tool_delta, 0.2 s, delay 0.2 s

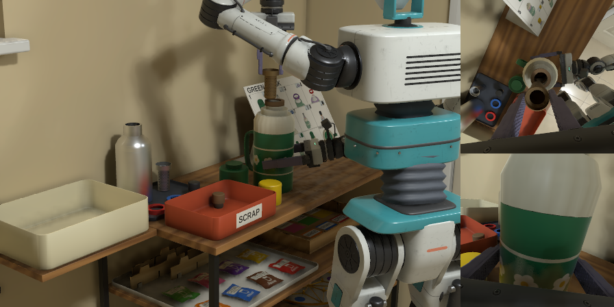R 114 632 2169, -98 18 6, 6 0 100, 123. L 120 355 2149, 0 100 0, 100 0 -4, 49. Base. Camera 725, 0 27 96, 100 0 0

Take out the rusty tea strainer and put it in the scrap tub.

R500500500500500500490 L403441537500499520490 B500500500
